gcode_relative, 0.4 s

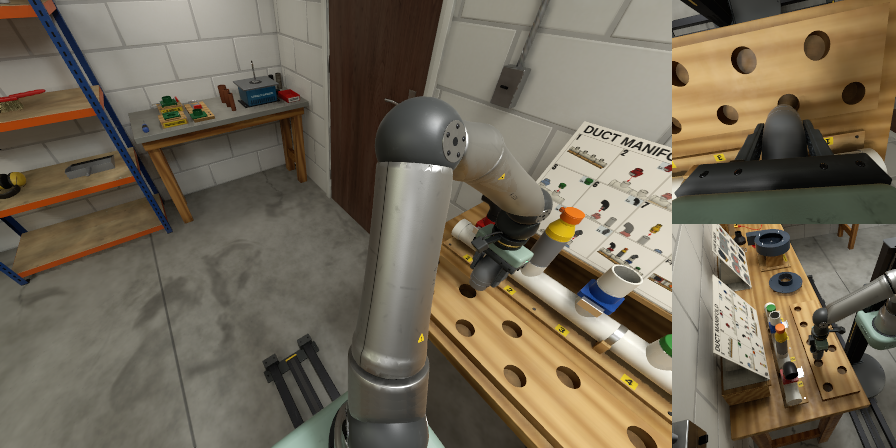R 153 -438 87, 0 0 -100, 100 -8 0, 53. Base. Camera 2 106 647, 62 -39 -68, -54 -84 0

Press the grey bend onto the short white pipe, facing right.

G91 G1 X-55.6 Y-29.5 Z67.4 A-0.2 B-0.1 C-25.0 S43.0
